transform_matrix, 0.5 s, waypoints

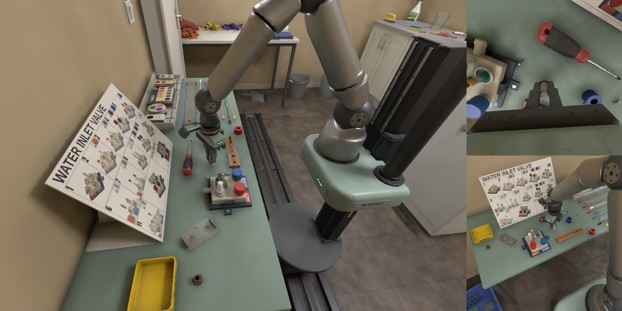R 505 -11 857, 0 0 -100, 49 -87 0, 15. Base. Camera 515 555 1379, -11 -73 -67, -99 13 3
matrix: 0.870 0.494 0.000 0.505 0.494 -0.870 -0.001 -0.011 -0.001 0.001 -1.000 0.857; gripper: 0.015
base: 0.000 0.000 0.000

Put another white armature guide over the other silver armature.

matrix: 0.862 0.506 -0.002 0.496 0.506 -0.862 -0.004 0.037 -0.004 0.002 -1.000 0.931; gripper: 0.010
base: 0.000 -0.001 0.000
